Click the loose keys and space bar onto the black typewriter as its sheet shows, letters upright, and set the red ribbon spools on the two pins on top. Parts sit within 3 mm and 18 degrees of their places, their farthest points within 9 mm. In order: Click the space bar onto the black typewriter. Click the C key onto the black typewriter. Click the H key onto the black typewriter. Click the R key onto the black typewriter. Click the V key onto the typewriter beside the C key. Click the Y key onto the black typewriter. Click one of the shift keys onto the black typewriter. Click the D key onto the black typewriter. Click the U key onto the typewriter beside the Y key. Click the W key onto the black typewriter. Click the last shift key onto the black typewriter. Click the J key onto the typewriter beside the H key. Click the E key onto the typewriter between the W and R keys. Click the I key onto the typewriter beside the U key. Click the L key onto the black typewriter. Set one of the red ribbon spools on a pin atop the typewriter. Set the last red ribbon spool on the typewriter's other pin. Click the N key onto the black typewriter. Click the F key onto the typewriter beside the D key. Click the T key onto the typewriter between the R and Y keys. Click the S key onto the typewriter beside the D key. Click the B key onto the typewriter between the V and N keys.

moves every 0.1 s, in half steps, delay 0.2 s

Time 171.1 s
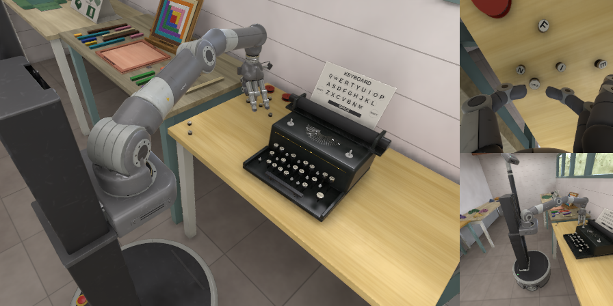C542 R531690557502600495535495406031t500472658i530625657m500526660r470624657e478608477

R500510500t500502500m500495500
R501504498t500503500m500495500
Rt500504500m500495500
Rt500504500m500495500
Rt500504499m500495500
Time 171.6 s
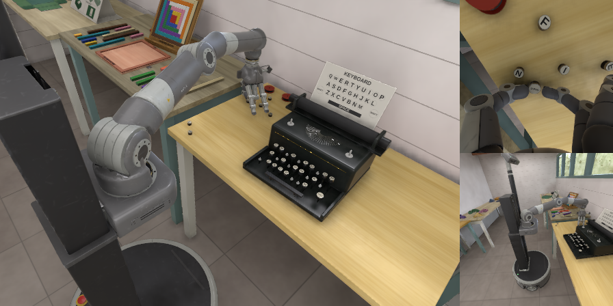C542 R531694557502600495534495406020t500476658i530625657m500519660r470624657e478609477

Rt500504499m500495500
Rt500500499m500499499
Rt500501499i500497502m500497498r500496503
Ri500495504r500494505
R500498500t500503499i500495504m500496498r500493506
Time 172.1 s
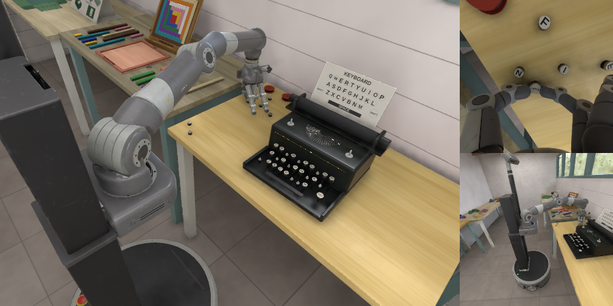C542 R531694557502600495535495406015t500477658i530624658m500516660r470624658e478609477

R500488496500496500500i500492506r500492506
R501474487500488500500i500492506r500493505
R500466468501470503500i500493505
R501466450501452503500t500502499i500496503r500497502
R502470437501438503500
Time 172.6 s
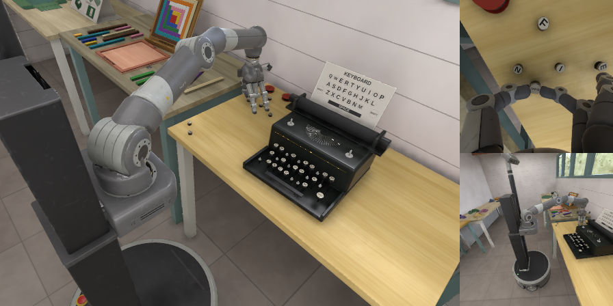C542 R531689553502600496545495411015t500478658i530613666m500516660r470613666e476600476

R500474424500426504500
R502478416500418504500
R503480411500414504500
R502484409500410504500
R502486409500408504500
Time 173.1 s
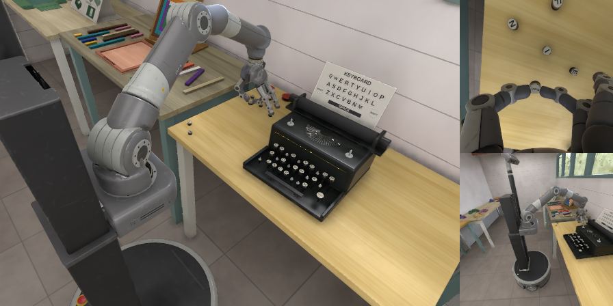C542 R531683533501600498593498464015t500478658i530611667m500516660r470612667e475573463

R503488411500408504500
R502488413500408504500
R502490413500406504500
R504492412501406503500
R504492412501408503500
